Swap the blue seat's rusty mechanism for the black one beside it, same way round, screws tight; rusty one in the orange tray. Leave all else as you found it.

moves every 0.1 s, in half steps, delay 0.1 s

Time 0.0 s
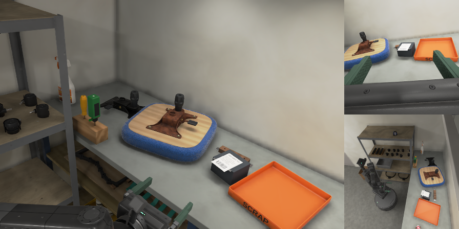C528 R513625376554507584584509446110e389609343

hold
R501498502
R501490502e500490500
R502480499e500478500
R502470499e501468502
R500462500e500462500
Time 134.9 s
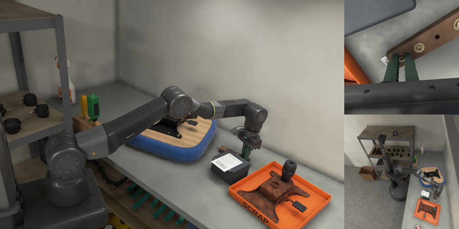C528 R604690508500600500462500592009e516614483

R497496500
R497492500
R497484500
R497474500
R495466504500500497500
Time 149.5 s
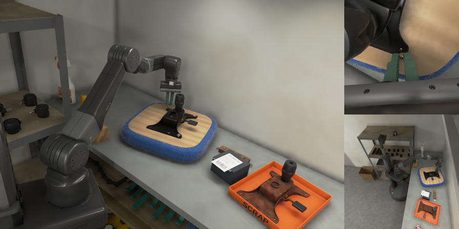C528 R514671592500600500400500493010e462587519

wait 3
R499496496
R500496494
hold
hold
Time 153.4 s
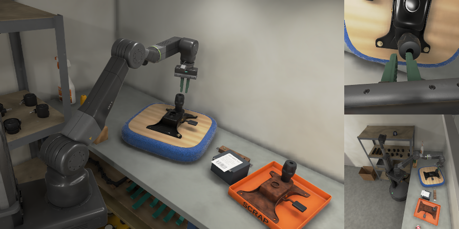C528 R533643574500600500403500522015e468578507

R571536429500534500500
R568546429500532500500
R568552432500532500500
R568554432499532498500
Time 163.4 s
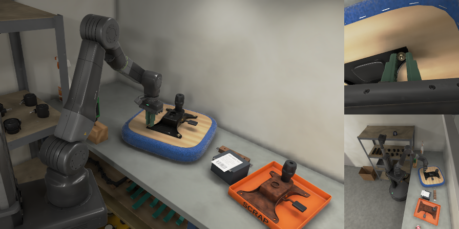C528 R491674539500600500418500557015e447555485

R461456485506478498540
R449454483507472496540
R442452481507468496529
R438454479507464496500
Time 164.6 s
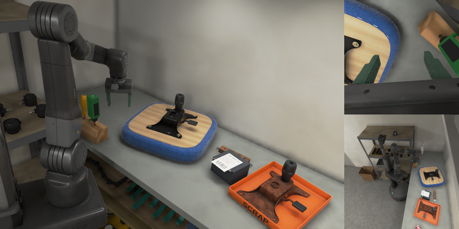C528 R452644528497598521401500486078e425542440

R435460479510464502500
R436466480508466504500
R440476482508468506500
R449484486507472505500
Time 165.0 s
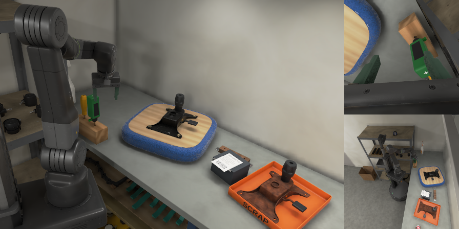C528 R440637525491596525407501464078e424543429

R464490488505480503500
R477496491504488502500
R489498496501494502500
hold
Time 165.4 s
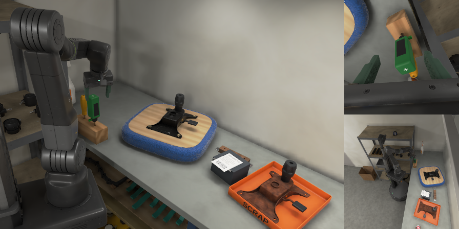C528 R433636522486595527412501452078e424544423

hold
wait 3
R501500502
hold
hold
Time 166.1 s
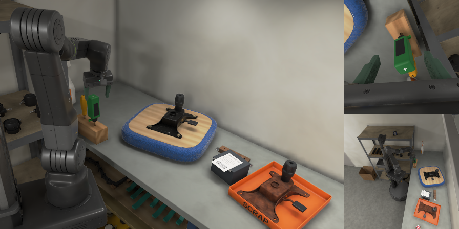C528 R433636523485595527413500451078e424544423

hold
R500504503499496498500
R500508506497490497500
R498512513495484497500
R497516518492478496500
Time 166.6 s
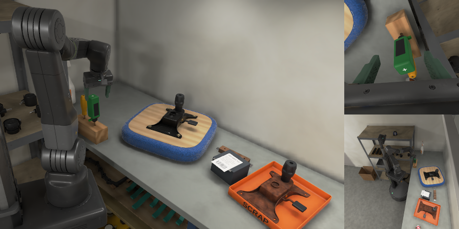C528 R432637524485596525415501447078e425543427

R495522522489472493500
R494526526489468491500
R491532526492472491500
R487538524494478492500
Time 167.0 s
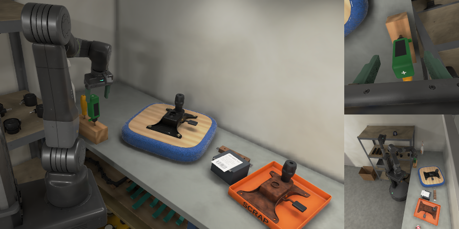C528 R431641528486598515426500432078e425542437

R482546523496484495500
R478554524499490498500
R479552518
R485544513500500500500
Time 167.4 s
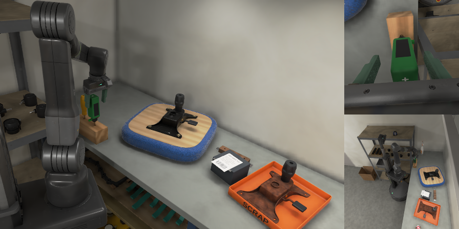C528 R427651534488599510436500423078e424543450

R492530506
R497516503
R499506498
hold
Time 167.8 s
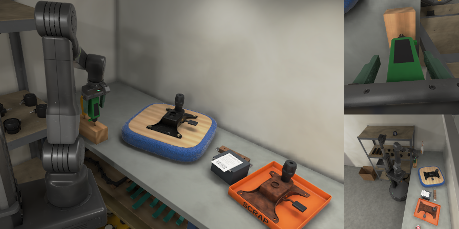C528 R425658536488599510436500423078e423544457

hold
R502498499500500500460
R502498499500500500460
R502500499500500500460
hold
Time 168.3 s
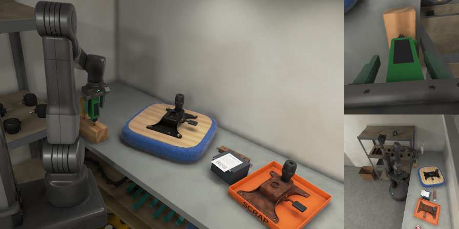C528 R425658536488599510436500423070e423544457

R500500497500500500460
R500498497500500500460
R500498497500500500490
R502498499500500500490
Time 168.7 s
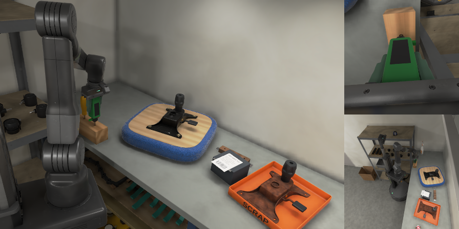C528 R425659536488599510436500423042e423544457

R502498499500500500490
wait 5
R502498496
hold
hold
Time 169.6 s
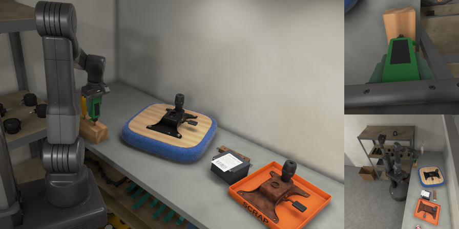C528 R425659536488599510436500423042e423544457

hold
R502488499
R502476499
R500460497
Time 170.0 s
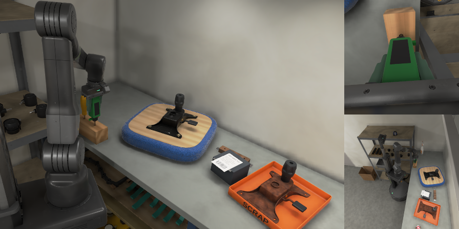C528 R425657536488599510436500423042e423544456

R500446497
R500438497
R503438497
R506448500
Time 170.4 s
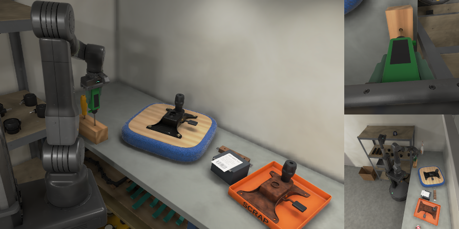C528 R425646536488599510436500423042e424543450

R511464504500496500500
R529480515503490500500
R549490527504484499500
R572494539505478496500
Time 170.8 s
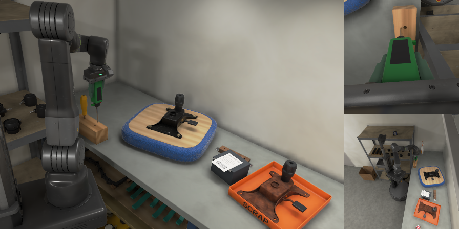C528 R429639538488599511440501420042e424543448

R588496549506474495500
R595496553507472496500
R595496553507470496500
R595496553509468495500
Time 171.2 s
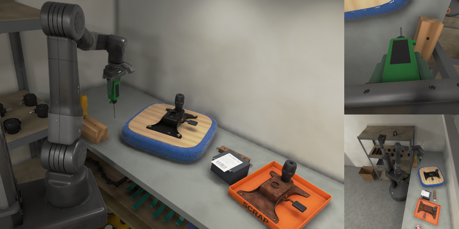C528 R448638549488598512457506410042e427544459

R595496553510470497500
R595494553509470498500
R595494551509470498500
R594494552509470498500
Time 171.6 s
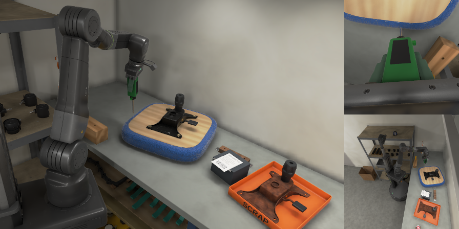C528 R468638561486598515479512403042e434548473

R594494552509470498500
R594496552509470498500
R592496550508470501500
R591494552508470501500
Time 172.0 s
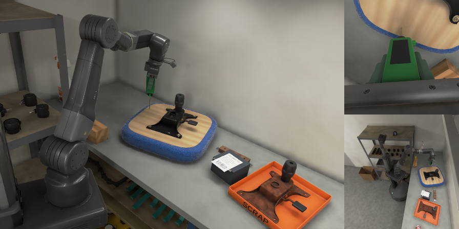C528 R492637575482597518505519402042e449559491

R592494550510470499500
R588494549508470501500
R587496544508472501500
R575500531507476502500
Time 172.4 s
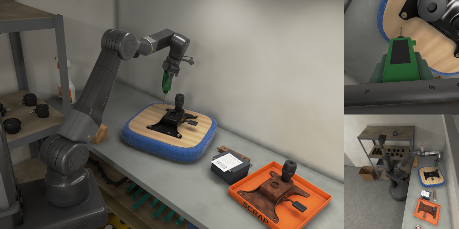C528 R509637585478596518524524406042e460569501

R560502512507482502500
R538502492506490500500
R522502479503496500500
R510500478
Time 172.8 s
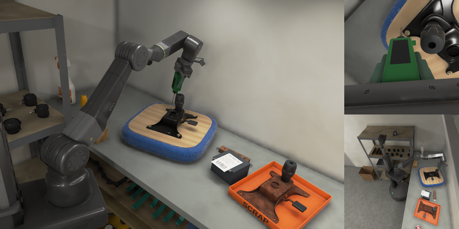C528 R521638587474595519535528410042e471580508

R506502482
R504500486
R502500487499500498500
hold
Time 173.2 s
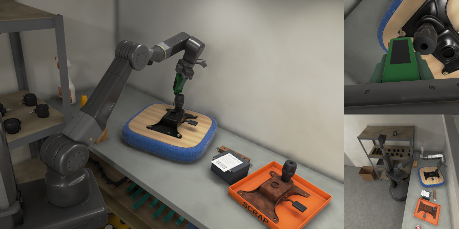C528 R522639584474595519535528410042e472579506

hold
hold
hold
hold
R496496495
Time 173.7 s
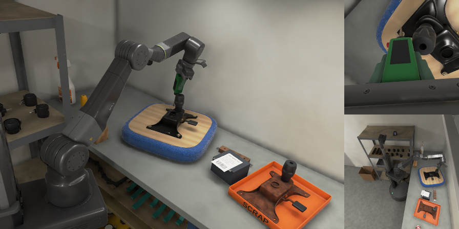C528 R522639583475595519535527410042e471579506

hold
hold
hold
R497492503
R493486511
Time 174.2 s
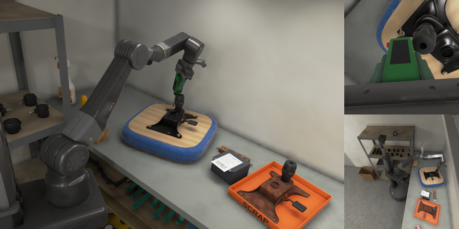C528 R522639583475595519535527410042e471579505

R483482517500502500500
R470480515497508500500
R454480495496516498500
R440484472493522498500
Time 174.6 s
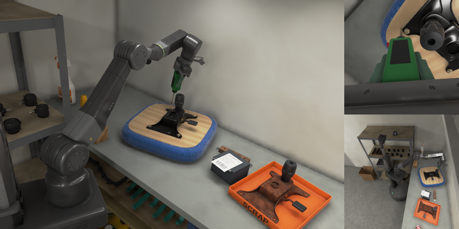C528 R519636587475595519533526409042e469579507

R434488446489528496500
R432494429487532498500
R436496418486536499500
R444496411484536500500
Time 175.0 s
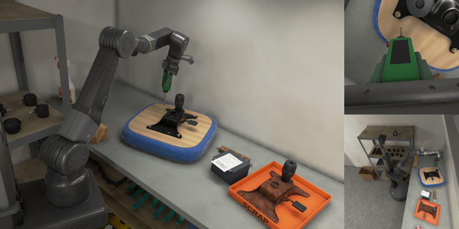C528 R503635575481597516510518402042e454561492

R453498407484534500500
R460498403486534502500
R470496402487534503500
R477500404487532503500
